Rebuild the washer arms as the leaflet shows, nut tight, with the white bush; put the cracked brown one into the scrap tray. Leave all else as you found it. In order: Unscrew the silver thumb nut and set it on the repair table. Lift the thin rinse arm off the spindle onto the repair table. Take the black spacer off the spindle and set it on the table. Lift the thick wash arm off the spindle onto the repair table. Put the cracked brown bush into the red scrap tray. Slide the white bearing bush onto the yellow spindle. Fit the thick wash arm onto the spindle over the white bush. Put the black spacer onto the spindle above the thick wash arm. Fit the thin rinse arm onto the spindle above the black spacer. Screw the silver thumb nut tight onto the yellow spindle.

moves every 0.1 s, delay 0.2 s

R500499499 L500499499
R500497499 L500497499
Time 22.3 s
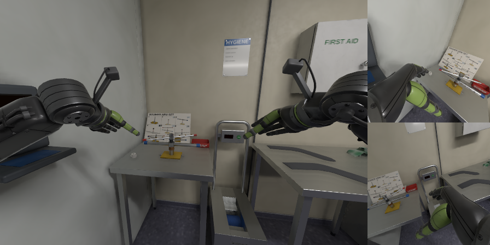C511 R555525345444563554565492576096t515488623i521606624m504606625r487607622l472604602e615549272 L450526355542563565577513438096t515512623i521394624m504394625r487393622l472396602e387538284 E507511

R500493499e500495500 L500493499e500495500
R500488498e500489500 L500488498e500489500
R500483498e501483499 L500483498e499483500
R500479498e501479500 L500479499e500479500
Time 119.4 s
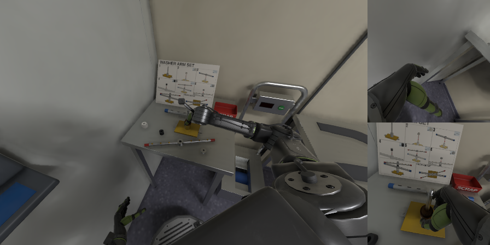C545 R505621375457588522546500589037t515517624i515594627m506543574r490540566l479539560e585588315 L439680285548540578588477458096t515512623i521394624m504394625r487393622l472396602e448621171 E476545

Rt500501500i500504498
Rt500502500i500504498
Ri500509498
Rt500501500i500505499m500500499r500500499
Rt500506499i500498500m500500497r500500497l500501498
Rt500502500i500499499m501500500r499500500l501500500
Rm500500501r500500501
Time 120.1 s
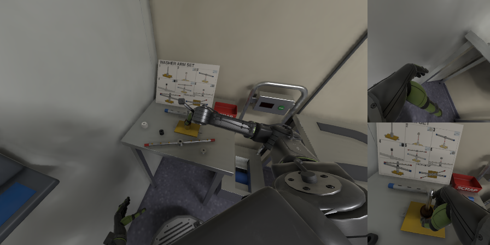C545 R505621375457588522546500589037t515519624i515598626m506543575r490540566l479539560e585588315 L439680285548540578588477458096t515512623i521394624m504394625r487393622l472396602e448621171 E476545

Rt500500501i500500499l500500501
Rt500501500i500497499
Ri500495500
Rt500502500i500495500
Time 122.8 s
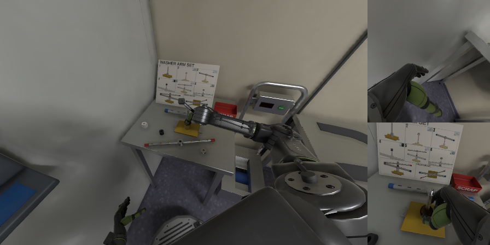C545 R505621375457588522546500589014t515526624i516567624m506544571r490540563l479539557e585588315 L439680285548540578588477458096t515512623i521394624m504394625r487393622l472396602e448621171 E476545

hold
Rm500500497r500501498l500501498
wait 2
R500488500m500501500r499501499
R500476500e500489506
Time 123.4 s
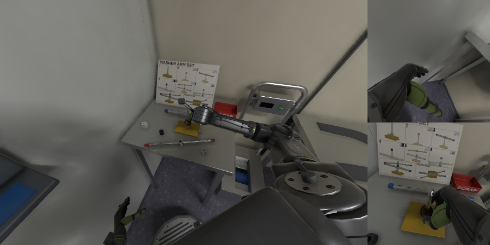C545 R505621375457588522546500589014t515526624i516568624m506544566r490541559l479540553e585588315 L439680285548540578588477458096t515512623i521394624m504394625r487393622l472396602e448621171 E476545

R499466500
R499462499
R499460499
R499460499
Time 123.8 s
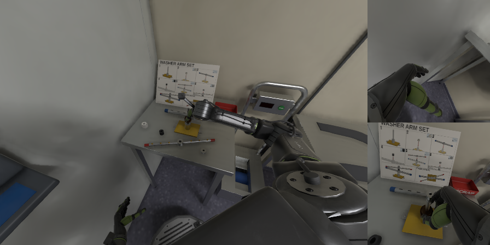C545 R505613375457588522546500589014t515527624i516568624m506544566r490541558l478541553e585585317 L439680285548540578588477458096t515512623i521394624m504394625r487393622l472396602e448621171 E476545

R499461500
R500464501
R507473505e501485505
R516483511
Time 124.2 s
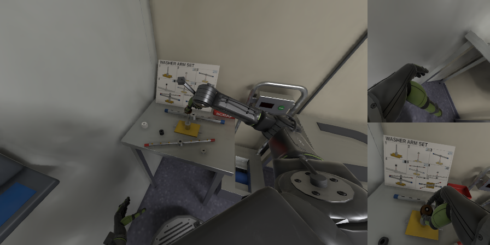C545 R505596375457588522546500589014t515527624i516568624m506544566r490541558l478541553e583580321 L439680285548540578588477458096t515512623i521394624m504394625r487393622l472396602e448621171 E476545

R528493518
R537500524
R541506527500501500500
R541508528
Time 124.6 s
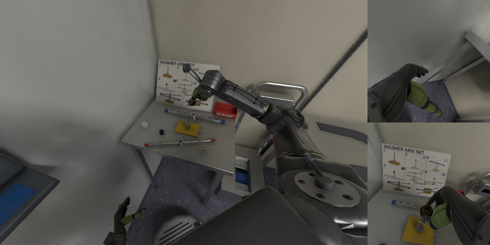C545 R512588379457588522546500589014t515527624i516568624m506544566r490541558l478541553e587574320 L439680285548540578588477458096t515512623i521394624m504394625r487393622l472396602e448621171 E476545

R540510528500501500500
R540512527t501505499i500495499r500501500
R539514526501501500500t501507499i500494499m500500499r500501499l500501499e514494489
R539515526t501505499i500495499e511495491
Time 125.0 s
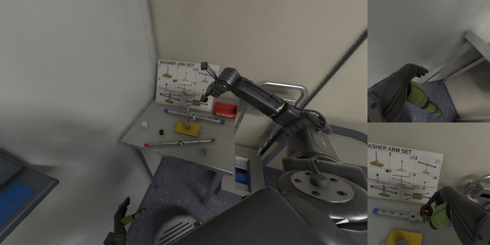C545 R530592392458588522547500588014t515527624i516568624m506544566r490541558l478541553e596572314 L438680285548540578588477458096t515512623i521394624m504394625r487393622l472396602e448621171 E476545

R538517526500501500500t502506499i501494499m500500498e507497494
R538518526t501507498i501492498r500501499l500500499
R537520525501501500500t501509498i501490498
R536523524501501500500t500511498i501489498r500501499
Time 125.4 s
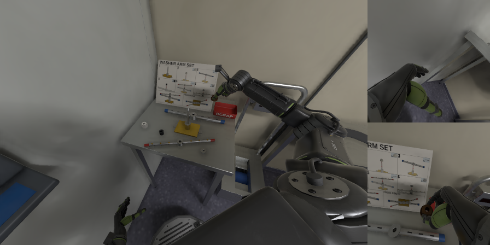C545 R547599403458588523548500588014t516527624i515568625m506545565r490542557l478541552e601570310 L438680285548540578588477458096t515512623i521394624m504394625r487393622l472396602e447621171 E476545

R532526522t501512497i502488497m500501499
R527528519500501500500
R519526512t501514496i502486496
R510521506
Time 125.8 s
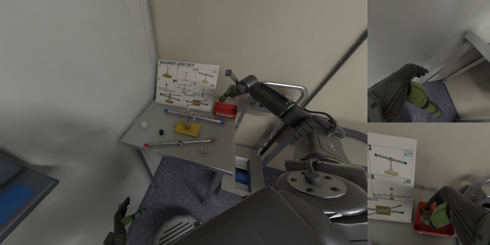C545 R562609414458588523548500588013t516528624i515567625m506545563r490543556l478541551e600572311 L438680285548540578588477458096t515512623i521394624m504394625r487393622l472396602e447621171 E476545

R503511502t500512497i501489497r500500499
Rt500507499i501493499
Rt500505499i501494499m500499501r500499500
Rr500499501l501500501
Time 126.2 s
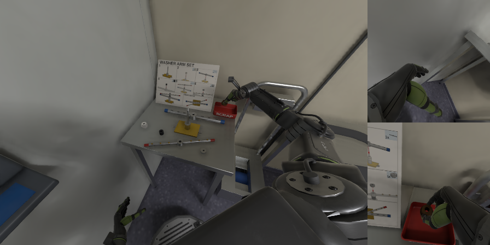C545 R568619418458588523549501587013t516528624i515567625m506545563r490543556l478541551e598576311 L438680285548540578588477458096t515512623i521394624m504394625r487393622l472396602e447621171 E476545

R500498499500502500500m500499502
R499498498500506500500r500500501
R499499497501511499500
R499499497500514499500
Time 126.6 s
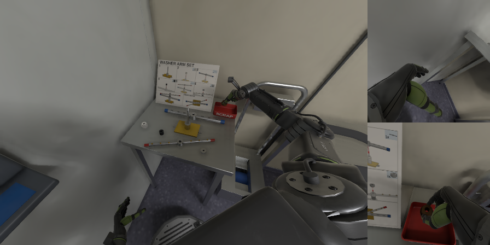C545 R568619418458588524550500587014t515527624i515567625m506544564r490542557l478541552e598576312 L438680285548540578588477458096t515512623i521394624m504394625r487393622l472396602e447621171 E476545

R498498498500514500500
R498498498501514500500
R499499498501515499500
R499498498500514500500
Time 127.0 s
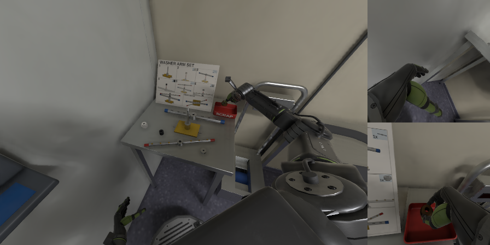C545 R568619418463588531565500576014t515527624i515567625m506544565r490542557l478541552e597577312 L438680285548540578588477458096t515512623i521394624m504394625r487393622l472396602e447621171 E476545

R499499498500513500500e493501506
R499507498500508500500
R498516499
R499521499
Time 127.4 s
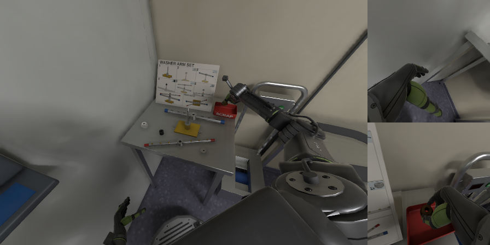C545 R568619417470587539579500561014t515527624i515567625m506544565r490542557l478541552e594578313 L438680285548540578588477458096t515512623i521394624m504394625r487393622l472396602e447621171 E476545

R500522499
R500519499
R499516499t500505499i501495499
R499509499t500502500i500498500
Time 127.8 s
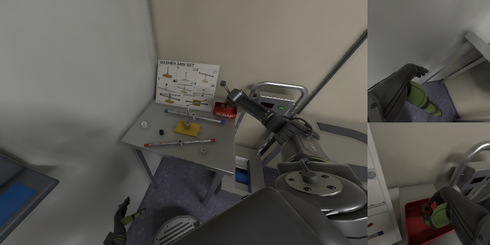C545 R568627417471587539580500559014t515527624i515567625m506544565r490542557l478541552e593581313 L438680285548540578588477458096t515512623i521394624m504394625r487393622l472396602e448621171 E476545

R499503499t500499500i500501500
Rt500497500i500503500
Rt500495500i500505500
Rt500491500i500509500m500499504r500498503l500498502
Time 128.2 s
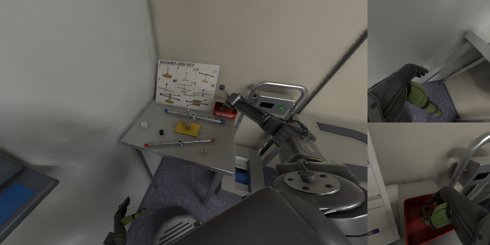C545 R568632417471587539580500559015t515526625i515568625m506544565r490542557l478541552e592583313 L438680285548540578588477458096t515512623i521394624m504394625r487393622l472396602e448621171 E476545

Rt500493500i500507500m500500506r500497504l501498503
Rt500496500i500503500m500499507r500499507l501498503
R500496498m500500505r500500505l500500505
R502487494m500500504l500500504
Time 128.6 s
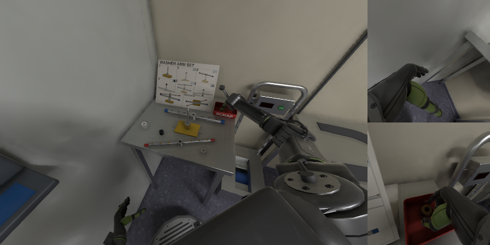C545 R568632417471587539580500559026t515519625i515576625m506543568r490540560l478540554e592583313 L438680285548540578588477458096t515512623i521394624m504394625r487393622l472396602e447621171 E476545

R502476490500499500500r500500502
R490469488500497500500
R474468488500494500500l500500501
R459472490500493500500
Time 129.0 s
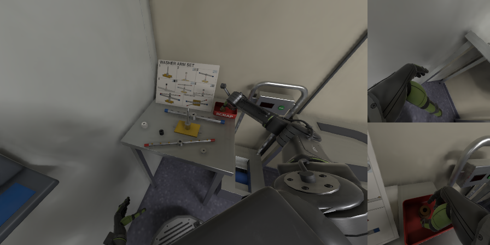C545 R569627415471587539580500560027t515518625i515576625m506543574r490540565l479539559e595581311 L438680285548540578588477458096t515512623i521394624m504394625r487393622l472396602e448621171 E476545

R450479492500492500500e489499510
R445485493500491500500
R445489493500490501500
R445492492500490501500
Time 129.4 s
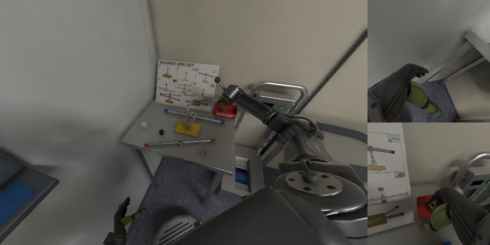C545 R553616411467587537574499567027t515518625i515576625m506544574r490540566l478539560e594579313 L438680285548540578588477458096t515512623i521394624m504394625r487393622l472396602e447621171 E476545

R446493491500490500500
R446494490500489500500e478505511
R445496488500489501500e478504511
R445497487501489501500e477505510
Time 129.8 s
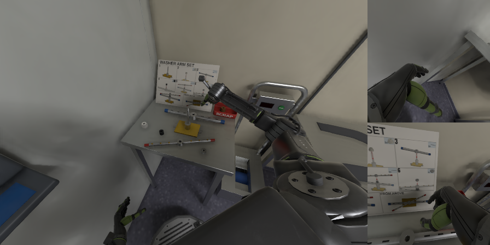C545 R530613408462587531564500577027t515518625i515576625m506544574r490540566l478539560e585582318 L438680285548540578588477458096t515512623i521394624m504394625r487393622l472396602e448621171 E476545

R446499487501489500500
R447499486500489500500
R447500485500489501500
R447502484500489501500
